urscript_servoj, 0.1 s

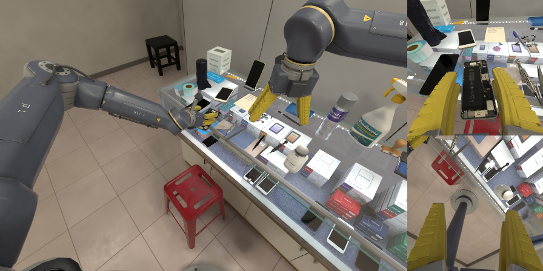R joints 102 37 -89 115 -116 114 -142, 507 -146 1142, 0 0 -100, 4 -100 0, 110. L joints 89 31 -123 100 10 -46 -59, 739 85 943, 79 -39 -47, -44 -90 0, 70. Camera 99 11 1484, 68 9 -73, 14 -99 0
servoj([1.7793, 0.6376, -1.5517, 1.9985, -2.0178, 1.9964, -2.4715]) # right
rq_move(0) # right
servoj([1.5470, 0.5331, -2.1496, 1.7506, 0.1699, -0.8116, -1.0265]) # left
rq_move(92) # left

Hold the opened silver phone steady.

servoj([1.5176, 0.5236, -2.1393, 1.7266, 0.1435, -0.8152, -1.0202]) # left
rq_move(148) # left
